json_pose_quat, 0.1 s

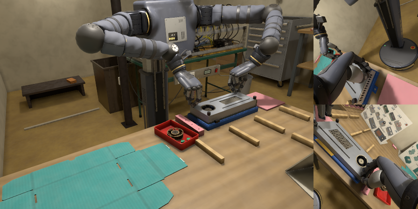R 410 -133 73, -1 1 -100, 97 23 -1, 3, tips 15 36 124, 25 53 125, 6 54 125, -10 43 56, -22 41 51. L 418 122 73, 0 0 -100, 62 78 0, 3, tips 14 -37 125, 24 -56 125, 6 -54 125, -10 -43 56, -22 -41 51. Base. Camera 1061 -686 468, -78 46 -43, 53 85 -4
{"right": {"position": [0.410, -0.133, 0.073], "rotation": [0.008, -0.621, -0.784, 0.001], "gripper": 0.003, "thumb": [0.015, 0.036, 0.124], "index": [0.025, 0.053, 0.125], "middle": [0.006, 0.054, 0.125], "ring": [-0.010, 0.043, 0.056], "little": [-0.022, 0.041, 0.051]}, "left": {"position": [0.418, 0.122, 0.073], "rotation": [0.003, 0.329, 0.944, -0.001], "gripper": 0.003, "thumb": [0.014, -0.037, 0.125], "index": [0.024, -0.056, 0.125], "middle": [0.006, -0.054, 0.125], "ring": [-0.010, -0.043, 0.056], "little": [-0.022, -0.041, 0.051]}, "base": [0.000, 0.000, 0.000]}

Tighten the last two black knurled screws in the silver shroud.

{"right": {"rotation": [0.005, -0.782, -0.624, 0.003], "gripper": 0.000, "thumb": [0.018, 0.049, 0.120], "index": [0.022, 0.047, 0.124], "middle": [0.006, 0.047, 0.122], "ring": [-0.011, 0.042, 0.056], "little": [-0.022, 0.041, 0.050]}, "left": {"position": [0.416, 0.122, 0.073], "rotation": [0.002, 0.533, 0.846, 0.001], "gripper": 0.000, "thumb": [0.017, -0.052, 0.120], "index": [0.021, -0.047, 0.122], "middle": [0.006, -0.051, 0.123], "ring": [-0.010, -0.042, 0.056], "little": [-0.021, -0.041, 0.051]}}
